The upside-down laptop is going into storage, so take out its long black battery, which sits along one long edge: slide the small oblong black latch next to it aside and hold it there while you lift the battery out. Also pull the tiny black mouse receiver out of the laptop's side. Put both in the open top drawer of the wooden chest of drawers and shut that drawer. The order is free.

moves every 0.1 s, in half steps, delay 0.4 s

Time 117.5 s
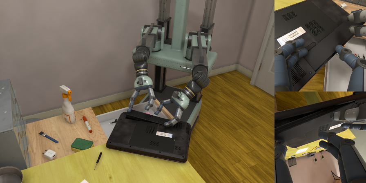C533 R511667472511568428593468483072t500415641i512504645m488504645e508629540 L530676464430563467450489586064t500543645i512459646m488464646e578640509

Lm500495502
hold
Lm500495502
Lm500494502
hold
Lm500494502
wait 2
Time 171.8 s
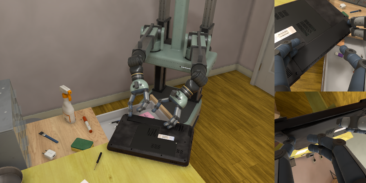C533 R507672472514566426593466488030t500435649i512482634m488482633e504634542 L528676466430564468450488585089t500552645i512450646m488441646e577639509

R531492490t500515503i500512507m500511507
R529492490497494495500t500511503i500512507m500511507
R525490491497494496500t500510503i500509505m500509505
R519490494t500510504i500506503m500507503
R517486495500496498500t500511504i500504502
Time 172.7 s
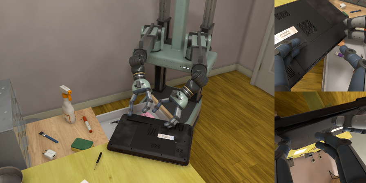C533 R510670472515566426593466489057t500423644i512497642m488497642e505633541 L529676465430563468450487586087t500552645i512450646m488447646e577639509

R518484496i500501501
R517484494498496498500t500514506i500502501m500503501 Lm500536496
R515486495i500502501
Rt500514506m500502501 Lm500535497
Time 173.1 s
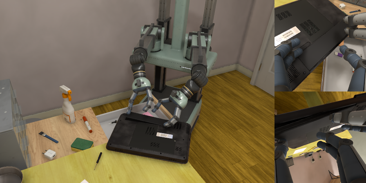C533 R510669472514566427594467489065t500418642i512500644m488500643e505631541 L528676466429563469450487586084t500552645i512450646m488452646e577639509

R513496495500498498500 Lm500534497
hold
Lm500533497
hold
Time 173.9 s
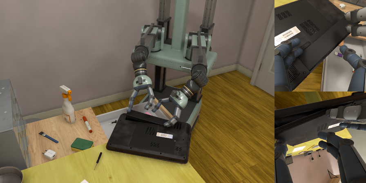C533 R511666472513566426594469489069t500417641i512503645m488503645e507629541 L528676466429563469450486586084t500552645i512450646m488452647e577639509

L479516508t500506500i500494500m500524500
L475518509505500503500t500518500i500482500m500512505
L474520511502494500500t500519500i500481500m500504507
L471522510500490498500i500485500m500501507
L471524506500490498500m500499505
L474528501500490498500i500498500m500498502
L478528500500488498500m500498500
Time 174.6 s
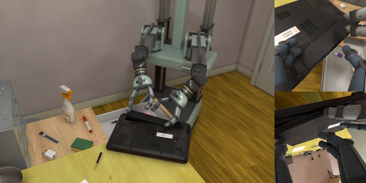C533 R511665472513566426594469489069t500417641i512503645m488503645e507629541 L528676466430564467449487585101t500563646i512439647m488450648e576639510

R509500496 L482528502499486496500m500499500
L484526501499486496500m500499499
L486524501500486498500m500499499
L488524500500484498500m500499499
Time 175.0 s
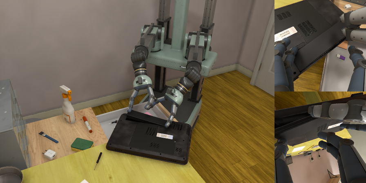C533 R511665472514566426594469489068t500418642i512503645m488503645e507629541 L525676468436564458441494581121t500572645i512429647m488438652e572639516

L490522502500484498500m500500499
L488520502500484498500
hold
L496512501504494501500m500508502
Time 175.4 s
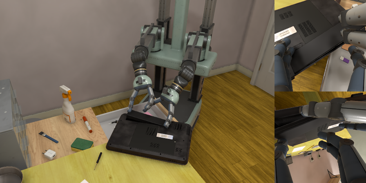C533 R511666472514566426594468489068t500418642i512503645m488503645e507629541 L523677468442564450435500576125t500572645i512429647m488431649e566640521

R509498496 L498510502m500510502
Lm500511503
Lm500511503
Lm500512504
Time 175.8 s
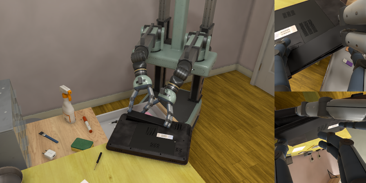C533 R511666472514566426594469489068t500418642i512503645m488503645e507629541 L522679468448564444429504570126t500572645i512429647m488424645e562642525

Lm500513504
Lm500513505
Lm500514505
Lm500515505
Lm500515505
Lm500516505
L496510503505496505500m500516505
L496510501505492505500m500516505
L491512498505488505500m500516505
L491512498507484505500m500517505
L491512496507484505500
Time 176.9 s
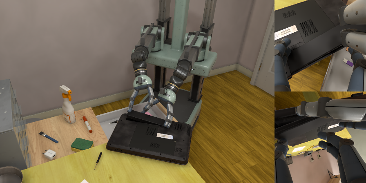C533 R511666471514566426594468489068t500419642i512503645m488503645e507629541 L522679468449565443429505570126t500572645i512429647m488426646e562641525

L493512497507486505500
L493514497507488505500
L493514497507488505500m500516504
L493514497507488505500m500516504
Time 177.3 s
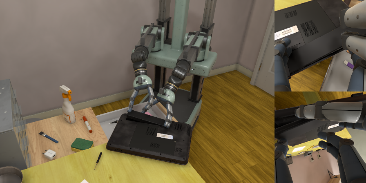C533 R511665471514566426594468489068t500419642i512503645m488503645e507629541 L521679467451564441426505567126t500572645i512429647m488428646e560642526

L493514497507486507500
L493512497m500516504
L495512497t500497501
Lt500496502
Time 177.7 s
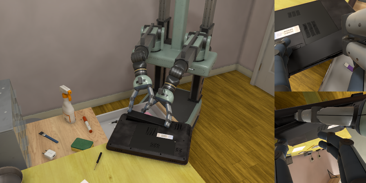C533 R511665471514566426594468489068t500419642i512503645m488503645e507629541 L521679466455564438422505562126t500573645i512429647m488428646e557642527

L495512497507492507500
Lt500495502m500516504
Lt500494502m500516504
Lt500493503
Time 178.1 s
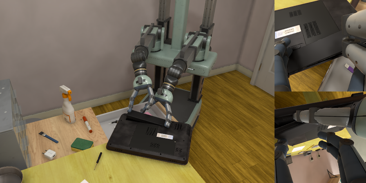C533 R511665471514566426594469490067t500419642i512503645m488503645e507629541 L520679466458564436420506559126t500575644i512429647m488429646e556642527

hold
L495512497506492509500t500493503
Lt500492503
hold
Rt500511505 Lt500491503
R500500502499500496500i500512505m500511504
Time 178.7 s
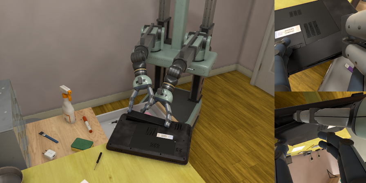C533 R511665471514566426594469490067t500419642i512503645m488503645e507629541 L520679466458565436420506559126t500575645i512429647m488429646e556641527

R489498504499500494500t500508504i500542508m500541508 Lt500491503m500517505
R473496509498502492500t500505503i500558505m500562504 Lt500491503
R464494511498504490500i500557498m500557499 Lt500490503
R456492515497506486500i500539493m500539493
R453492518495508483500 Lm500518505
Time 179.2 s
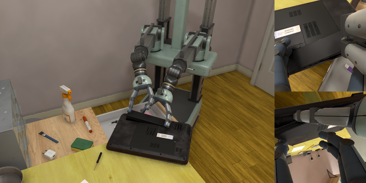C533 R511665471514566426594469490071t500420643i512508647m488508647e506629541 L520679466458564436420506559126t500574645i512429647m488428646e556642528

R462490522492514471500t500500499 Lt500490503
R469488527488520462500
R475486527484524452500 Lm500519505
R479486529483526448500
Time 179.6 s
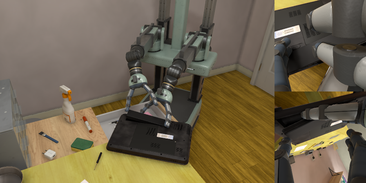C533 R505664474516564425592463489127t500425646i512569649m488569649e501629543 L520679466458564436419506558126t500573645i512429647m488428646e555642528

R480490524481526445500
R486494521481528445500 Lm500520505
R487500515480528443500 Lt500490503
R489504508482528442500
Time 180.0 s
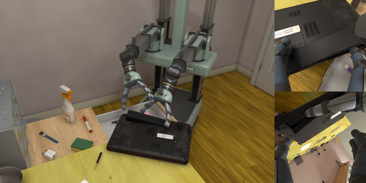C533 R500662478521554419581443483127t500425645i512574646m488574646e495632550 L520679466458564436419506558126t500573645i512429647m488428646e555642528

R491508504482528442500
R492510502483528444500 Lt500489503
R495508497485524454500 Lm500521504
R498508490489516467500
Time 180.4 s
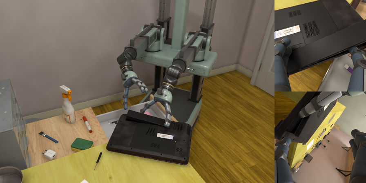C533 R498661481522538410556419479127t500425645i512574646m488574646e492639558 L520679466458564436419506558126t500573645i512429647m488428646e555642528

R501506484494510481500
R502504479
R502502479 Lm500521505
R498500482
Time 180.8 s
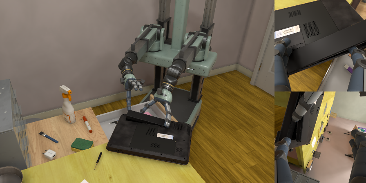C533 R497661481518525405529406481127t500425645i512574646m488574646e493647563 L520679466458564436419506558126t500573645i512429647m488428646e555642528

R497500484
R495500487 Lt500488503
R498500490
Lm500522506
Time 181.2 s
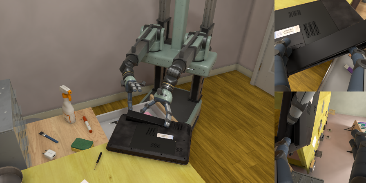C533 R497662478516521404520404482127t500425645i512574646m488574646e494650561 L520679466458564436419506558126t500573645i512429647m488428646e555642528

hold
hold
hold
hold
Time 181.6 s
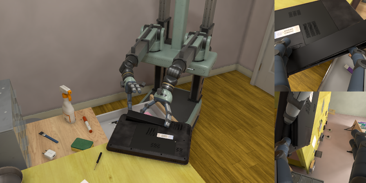C533 R497662476516521404520404482127t500425645i512574646m488574646e494650559 L520679466458564436419506558126t500573645i512429647m488428646e555642528

hold
R499502496 Lm500523505
hold
hold
Lt500488504
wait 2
R497502495 Lt500487504m500523505
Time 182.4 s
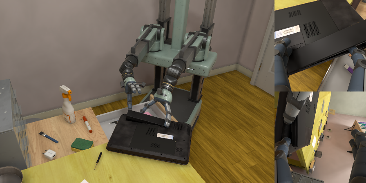C533 R497662476516521404520404482127t500425645i512574646m488574646e494650559 L520679466458564436419506558126t500573645i512429647m488428646e555642528

R496500491
R495500487
R495500487
R496500489
Rt500501501
hold
Lm500524505
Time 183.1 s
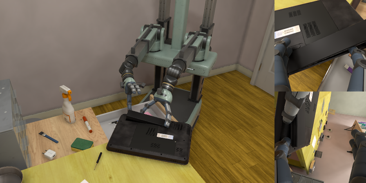C533 R496662475516521404520404482127t500425645i512574646m488574646e494650557 L520679466458564436419506558126t500573645i512429647m488429646e555642528

Lt500487503
Rt500502501
L502510500505500505500t500485500i500512500m500518501
Rt500502501 L506502501501508504500t500487500m500514500
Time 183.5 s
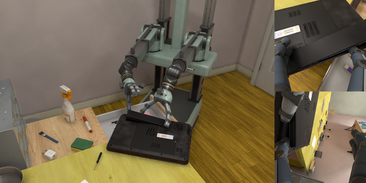C533 R496662474516521404520404482127t500424645i512574646m488574646e493650556 L520679466458564436419506558126t500572646i512429647m488429646e555642528

Rt500500501 L509496506496514501500i500511499
Rt500499500 L512486510492520500500t500493500i500511500m500502502
L512482510489524498500t500494500i500512500
L507482507489528494500t500495500i500512500m500498501
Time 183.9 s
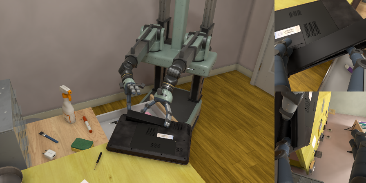C533 R496662473516521404520404482127t500425646i512574646m488574646e493650556 L520679466458564436419506559116t500565646i512435647m488430646e556642528

Rt500502500 L500486502491530494500t500495500i500510500
L496490501491532496500t500494500i500505500
Rt500503500 L490494502491532498500t500494500i500503500
L486496501492530502500t500494500i500502500
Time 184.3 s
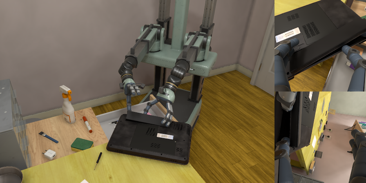C533 R496663473516521404520404482127t500423645i512574646m488574646e493650556 L522677467452562438427510567099t500557646i512449647m488433647e560642528

Rt500503501 L482498502493528504500t500494500
L480498502491528506500t500497500i500501500
L482498502493532507500t500491500i500513499m500514503
L485500499495536507500t500503500i500501500m500505500
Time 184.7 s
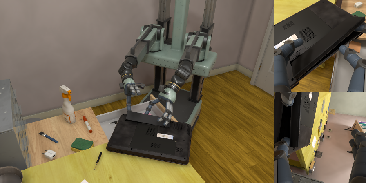C533 R496663473516521404520404482127t500424645i512574646m488574646e493650556 L521676467444560443438515577090t500551646i512456647m488433647e564641525

L489500496499542506500t500503500i500498500m500511500
Rt500502501 L493502495502544508500t500504499m500507498
L493500495502546508500t500501500m500509499
Rt500502502 L493500495502548508500t500498500m500510499
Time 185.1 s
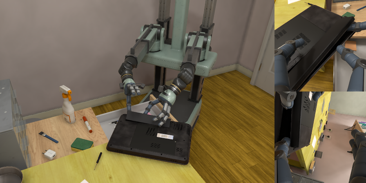C533 R496663473516521404520404482127t500425645i512574646m488574646e493650556 L517676467432556452453518587076t500543646i512462646m488438648e566643521

L493498497501540506500t500497500m500510500
L496498499501526504500t500483499i500513499m500512501
Rt500503501 Lt500498500i500499500m500504500
L500498500t500488499i500509499m500512499
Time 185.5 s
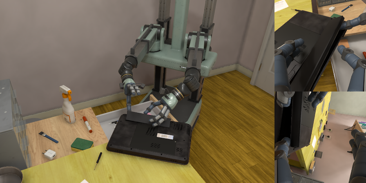C533 R496663473516521404520404482127t500425645i512574646m488574646e493650556 L516677467421554471475516596078t500547645i512457647m488448647e570645511

Lt500507500i500494500m500499499
Lm500498500
hold
hold
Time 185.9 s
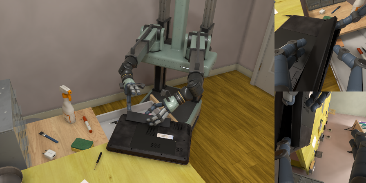C533 R496663473516521404520404482127t500425646i512574646m488574646e493650556 L515677467416552483489515598061t500539645i512462646m488458647e572646502

Rt500501500 L501490504493500495500t500496500i500504500m500504500
L499482506485500489500t500488500i500512500m500512500
R500496500 L500474508478498482500t500488500m500512500
R500494500t500501500 L500470510473498477500t500496500i500503500m500503500
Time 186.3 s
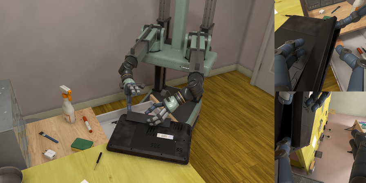C533 R496663473516521404520404482127t500426646i512574646m488574646e493650556 L515677467416552483489515598068t500544645i512458646m488458647e572646502

R500492498 L500472510471498475500t500483497i500513498m500513498
R500492498 L500478510470498473500t500494499i500504499m500505499
R499490496 L500486508470498473500t500480494i500516496m500517496
R499490496 L500494508470498473500t500505501i500498501m500498501
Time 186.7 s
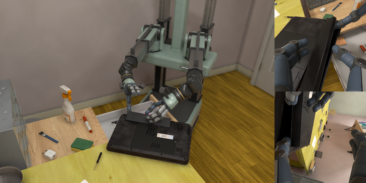C533 R496663473516521404520404482127t500425646i512574646m488574646e493650556 L515674468420556478490523597049t500534645i512467646m488468647e571643504

R499490496 L500496508470498473500
R499492496 L500498508470500473500m500492502
R499492496 L499500506473500475500
R500492498t500502501 L499502506475498478500
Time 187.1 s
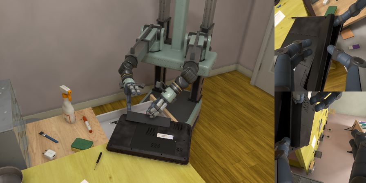C533 R496662473516521404520404482127t500425645i512574646m488574646e493649556 L515672469429562468494540591026t500520642i512477644m488478645e567637511

R500494498 L499500504483498485500
hold
hold
hold
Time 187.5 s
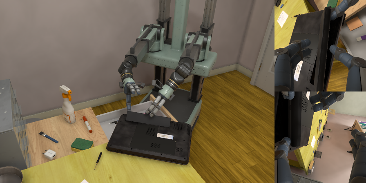C533 R496661472516521404520404482127t500425645i512574646m488574646e493648555 L515672469438566457501555584041t500530645i512472646m488471646e562635518

Rt500501501
hold
hold
hold
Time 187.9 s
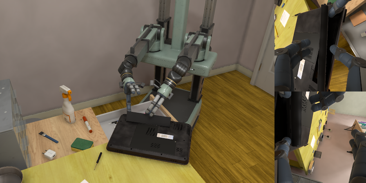C533 R496660472516521404520404482127t500425645i512574646m488574646e493648555 L515672470442566453503560580042t500530645i512471646m488471646e560635522

R500496502
hold
hold
R500496502
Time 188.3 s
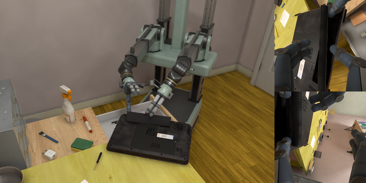C533 R496660472516521404520404482127t500425646i512574646m488574646e493648555 L515672470442566453503560580042t500530645i512471646m488471646e560635522

hold
Rt500500499
L500498500502500498500t500496500i500504500m500505500
L500502500507498496500
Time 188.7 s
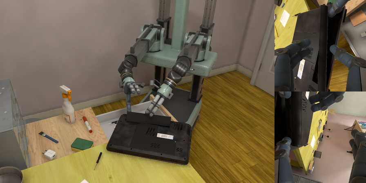C533 R496660472516521404520404482127t500425646i512574646m488574646e493648555 L515672470442566453503560580042t500530645i512471646m488471646e560635522

L498504500515496493500i500504500
Rt500501501 L498506500523494491500t500496500i500504500m500504500
L498506500525494491500t500499500i500501500m500500501
L498508498521496492500t500493499i500505499m500506499
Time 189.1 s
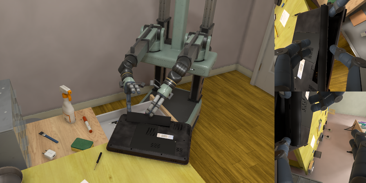C533 R496660472516521404520404482127t500424645i512574646m488574646e493648555 L515672470442567453503559581038t500528645i512473646m488473646e560634522

Rt500502501 L497510496515498495500t500499500i500502500m500502500
L497512496507498496500t500491498i500507499m500508498
L499512494t500501501i500500501m500499500
Rt500502501 L499510494t500501501
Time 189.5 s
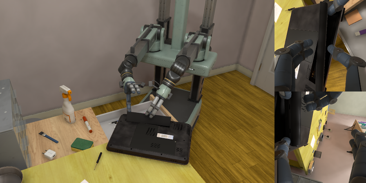C533 R496660472516521404520404482127t500424645i512574646m488574646e493648555 L515674470446574460503549587031t500525645i512476646m488476647e557632518

L499508496m500497501
hold
hold
hold
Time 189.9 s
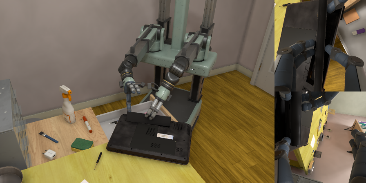C533 R496660472516521404520404482127t500425645i512574646m488574646e493648555 L515676469448577463503545589022t500520644i512480646m488481646e555632515

Lt500497500i500504500m500504500
Lt500495500i500505500m500505500
Li500505500m500505500
L498498500t500495500i500506500m500505500
Lt500495500i500506500m500501500
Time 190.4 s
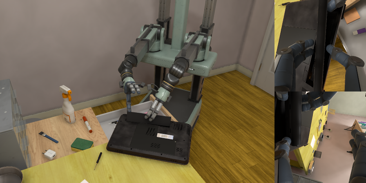C533 R496660472516521404520404482127t500425646i512574646m488574646e493648555 L515677469448577463503545589026t500522645i512479647m488478647e555633514

Lt500496499i500504499m500503499
Lt500482491i500514493m500515494
Lt500469481i500525487m500526488
L500498500t500464476i500530483m500530484
Rt500501500 Li500530484
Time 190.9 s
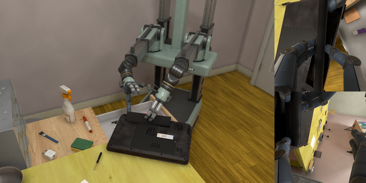C533 R496660472516521404520404482127t500425646i512574646m488574646e493648555 L515677469448577463503545589016t500517646i512484648m488483647e555633514

Li500531484m500530485
Lt500466478
hold
hold
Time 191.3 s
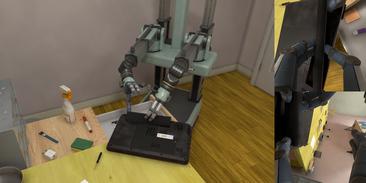C533 R496660472516521404520404482127t500425646i512574646m488574646e493647555 L514677468449577463503545589013t500514644i512485646m488484646e555633514

R502498512 L500490502
R503498526 L498482502
R500496541 L498474502
R494496552t500499500 L496468503
R481494559 L498464502
R470492563 L502460502
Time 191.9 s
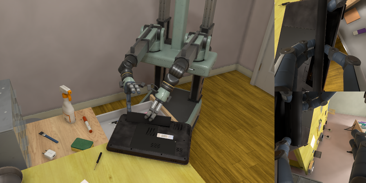C533 R496660472516521404520404482127t500425646i512574646m488574646e493648555 L515677468448577463503545589012t500514644i512485646m488484646e555633514

R463490560 L508452500
R464492554 L516446497
R475494538 L518444496
L518450496
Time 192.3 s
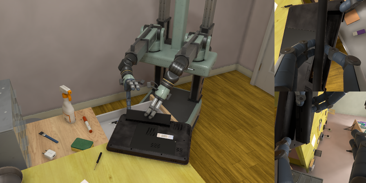C533 R495660478516521404520404482127t500425646i512574646m488574646e493648562 L514674469448577463503545589012t500514644i512485646m488484646e555630514

R496496509 L512464498
hold
hold
hold
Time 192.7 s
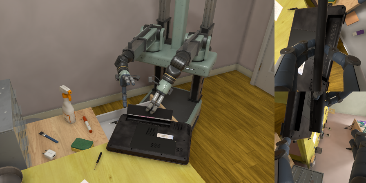C533 R489659488516521404520404482127t500425646i512574646m488574646e488647571 L516666468449577463503545589012t500514644i512485646m488484646e556623514

hold
Rt500512500i500487500m500488500 L506498527498496498500
R500498500 L509502557493490497500
R496500501499500496500t500511500i500488500m500489500 L513508593491484496500
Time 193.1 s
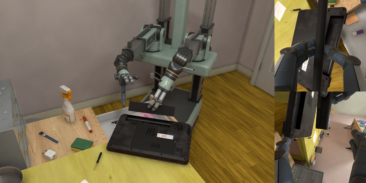C533 R489659489516521404520404482127t500425646i512574646m488574646e488647572 L517662468448577463503545589012t500514644i512485646m488484646e557620513

R488506500498500492500t500507499i500489499m500489499 L517512615489480494500
R478514500497502486500t500507500i500488500m500489500 L517524623486478493500
R467522498496504480500t500506500i500488500m500488500 L516538621486476493500
R456530497497506474500t500507500i500487500m500488500 L513564607486476493500
R450536496496506468500t500507499i500488500m500488500 L510586590488478492500
